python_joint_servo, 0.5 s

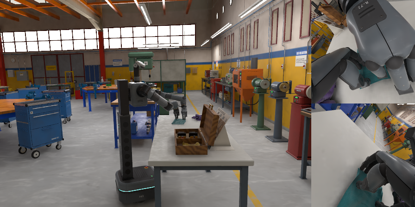R joints 52 12 -69 76 39 -48 11, 566 166 818, 12 -4 -99, 46 89 2, 34, tips 16 22 123, 26 72 125, 6 72 125, -13 40 67. L joints 65 28 -62 42 111 -75 -90, 639 114 817, 0 -2 -100, 26 97 -1, 38, tips 17 -19 123, 26 -74 125, 6 -74 125, -13 -40 67. Torso joints 671. Base. Camera -480 -2454 1429, 28 95 -15, 96 -29 -3
right.servo_j([0.912, 0.207, -1.201, 1.332, 0.677, -0.837, 0.196])
right.gripper.move(0.034)
right.move_thumb(0.016, 0.022, 0.123)
right.move_index(0.026, 0.072, 0.125)
right.move_middle(0.006, 0.072, 0.125)
right.move_ring(-0.013, 0.040, 0.067)
left.servo_j([1.127, 0.481, -1.081, 0.730, 1.941, -1.305, -1.575])
left.gripper.move(0.038)
left.move_thumb(0.017, -0.019, 0.123)
left.move_index(0.026, -0.074, 0.125)
left.move_middle(0.006, -0.074, 0.125)
left.move_ring(-0.013, -0.040, 0.067)
torso.move(0.671)
base.move(0.000, 0.000, 0.000)

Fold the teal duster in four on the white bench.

right.servo_j([0.911, 0.206, -1.202, 1.329, 0.678, -0.836, 0.195])
right.gripper.move(0.033)
right.move_thumb(0.017, 0.023, 0.123)
right.move_index(0.026, 0.071, 0.125)
right.move_middle(0.006, 0.071, 0.125)
left.servo_j([1.127, 0.475, -1.082, 0.721, 1.939, -1.306, -1.578])
left.gripper.move(0.001)
left.move_thumb(0.019, -0.042, 0.118)
left.move_index(0.025, -0.060, 0.122)
left.move_middle(0.006, -0.061, 0.121)
left.move_ring(-0.013, -0.040, 0.062)
